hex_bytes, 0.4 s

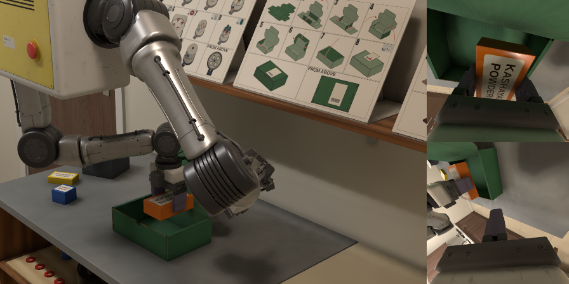R 12 679 1426, -44 77 46, 53 64 -56, 0. L -110 739 1601, -1 100 1, 71 1 -71, 68. Base. Camera 855, 0 34 94, 100 -1 0

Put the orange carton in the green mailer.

800800800800800800FEB81486B8038017FD822618800800800
